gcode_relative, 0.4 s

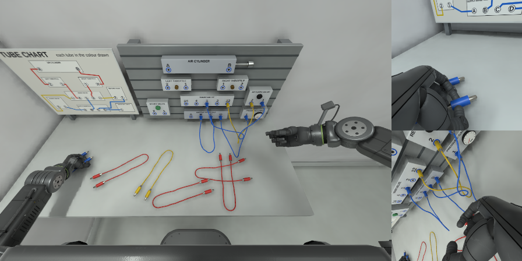R 427 -240 219, 2 100 -9, 55 -8 -83, 15, tips 14 21 90, 14 59 92, 5 37 62, -8 34 55, -18 33 50. L 436 487 -1, 41 -34 -85, -65 -76 0, 1, tips 14 -28 90, 16 -48 91, 5 -36 58, -8 -33 52, -17 -33 47. Base. Head 0 52. Camera 127 0 613, 62 0 -78, 0 -100 0

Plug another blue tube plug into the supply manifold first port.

T2 G91 G1 X0.1 Y0.3 Z21.9 A0.0 B0.0 C0.0 S0.0
T2 M100 (thumb) -0.5 4.4 2.6
T2 M100 (index) -0.1 -4.1 2.7
T2 M100 (middle) 0.0 -0.1 -3.2
T2 M100 (ring) 0.2 -0.3 -2.4
T2 M100 (little) -0.8 0.0 -2.2
